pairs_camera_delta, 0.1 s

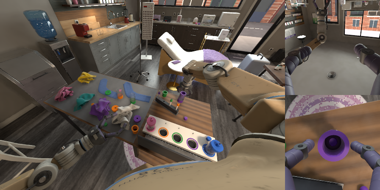R 351 -16 820, 18 49 85, 81 42 -41, 58, tips 0 -37 146, 0 37 146. L -119 128 488, 73 -48 48, -68 -53 51, 69, tips 0 43 146, 0 -42 147. Base. Head -22 46. Camera 1514, 1 -70 -71

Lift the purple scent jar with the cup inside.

R: position x=+1 y=+8 z=+7 rotation rx=+0.2 ry=+0.0 rz=+0.6 grip=-1 thumb thumb_x=+0 thumb_y=+0 thumb_z=+0 index index_x=+0 index_y=-1 index_z=+0 | L: position x=+0 y=+0 z=+0 grip=+1 thumb thumb_x=+0 thumb_y=+1 thumb_z=+0 index index_x=+0 index_y=+0 index_z=+0
